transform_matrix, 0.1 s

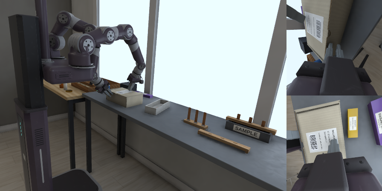R 537 -9 103, -3 45 -89, 100 6 -1, 0. L 388 40 64, 69 4 -72, -72 -4 -69, 13. Base. Camera -382 -1111 445, 67 69 -26, 73 -68 6
right matrix: -0.050 0.998 -0.035 0.537 0.891 0.061 0.451 -0.009 0.452 -0.009 -0.892 0.103; gripper: 0.000
left matrix: 0.052 -0.720 0.693 0.388 -0.999 -0.036 0.036 0.040 -0.001 -0.693 -0.720 0.064; gripper: 0.013
base: 0.000 0.000 0.000

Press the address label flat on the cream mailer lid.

right matrix: -0.051 0.998 -0.028 0.535 0.891 0.058 0.451 -0.010 0.452 -0.002 -0.892 0.096
left matrix: 0.052 -0.720 0.692 0.388 -0.999 -0.036 0.037 0.040 -0.001 -0.693 -0.721 0.064
